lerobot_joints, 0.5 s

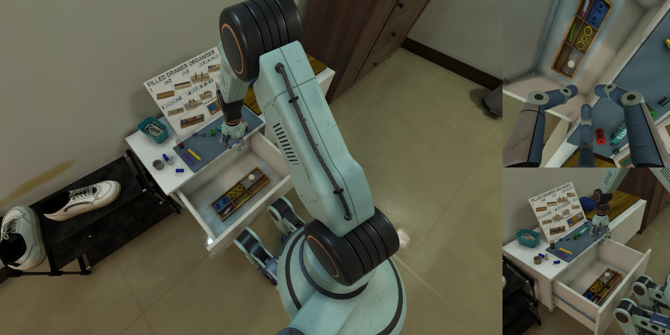R joints 13 37 101 9 31 -20, 476 -113 333, -4 3 -100, 100 0 -4, 31, tips 0 -23 147, 20 11 147, -20 12 147. Torso joints 2. Base. Camera 71 167 1048, 34 -32 -89, -68 -73 0
{"j1.pos": 13.5, "j2.pos": 37.4, "j3.pos": 100.7, "j4.pos": 8.6, "j5.pos": 31.2, "j6.pos": -20.5, "grip.pos": 21, "thumb_x.pos": 0.0, "thumb_y.pos": -23.4, "thumb_z.pos": 146.7, "index_x.pos": 20.0, "index_y.pos": 11.4, "index_z.pos": 146.7, "middle_x.pos": -20.2, "middle_y.pos": 11.6, "middle_z.pos": 147.1, "t1.pos": 2.5, "forward.pos": 0.0, "left.pos": 0.0, "turn_left.pos": 0.0}

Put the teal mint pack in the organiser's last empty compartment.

{"j1.pos": 16.2, "j2.pos": 49.1, "j3.pos": 73.0, "j4.pos": 2.5, "j5.pos": 44.5, "j6.pos": -2.9, "grip.pos": 22, "thumb_x.pos": 0.0, "thumb_y.pos": -23.7, "thumb_z.pos": 146.7, "index_x.pos": 20.5, "index_y.pos": 11.3, "index_z.pos": 146.7, "middle_x.pos": -20.3, "middle_y.pos": 11.6, "middle_z.pos": 147.0, "t1.pos": 2.5, "forward.pos": -0.1, "left.pos": 0.1, "turn_left.pos": 0.0}
